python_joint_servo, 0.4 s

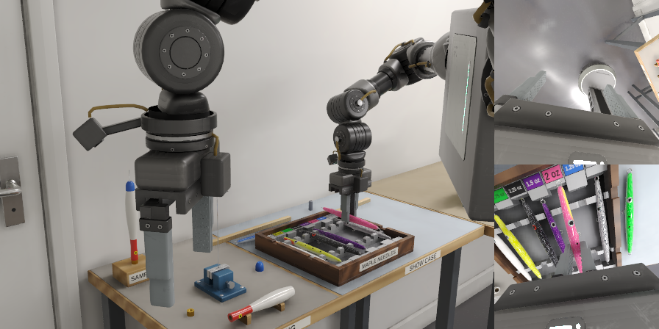R joints 72 80 -104 123 -65 -19 -11, 302 -472 80, -1 0 -100, -64 -77 0, 15. L joints -31 136 22 120 -54 24 149, 436 410 337, 0 0 -100, 0 -100 0, 110. Torso joints 799. Camera 266 880 571, 21 -94 -26, -98 -22 0
right.servo_j([1.263, 1.393, -1.815, 2.150, -1.132, -0.334, -0.187])
right.gripper.move(0.015)
left.servo_j([-0.546, 2.379, 0.380, 2.089, -0.946, 0.418, 2.605])
left.gripper.move(0.110)
torso.move(0.799)

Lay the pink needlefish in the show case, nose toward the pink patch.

right.servo_j([1.219, 1.358, -1.826, 2.109, -1.078, -0.356, -0.252])
right.gripper.move(0.000)
left.servo_j([-0.547, 2.379, 0.379, 2.087, -0.945, 0.419, 2.603])
